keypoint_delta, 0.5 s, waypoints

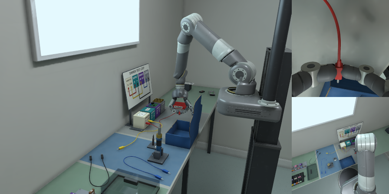R 249 617 1577, 2 98 -21, 99 -5 -13, 5, tips 0 -17 156, 30 94 176, 0 11 160, -30 94 176. Base. Camera 1506, 1 30 95, 100 -2 0

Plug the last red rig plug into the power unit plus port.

R485484491488495488474494476t500520487i500500500m500466473r500500500 B500500500
